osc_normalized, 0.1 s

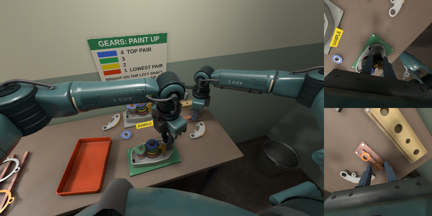R 493 -295 28, 0 0 -100, 84 -54 0, 35. L 362 -114 99, 0 -1 -100, -92 -39 0, 27. Base. Camera 109 -23 496, 70 -20 -69, -27 -96 0

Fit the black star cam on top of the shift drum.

[0.001, 0.003, -0.010, 0.000, 0.000, 0.000, 0.36, -0.001, 0.001, -0.009, 0.000, 0.000, 0.000, 0.99, 0.000, 0.000, 0.000]
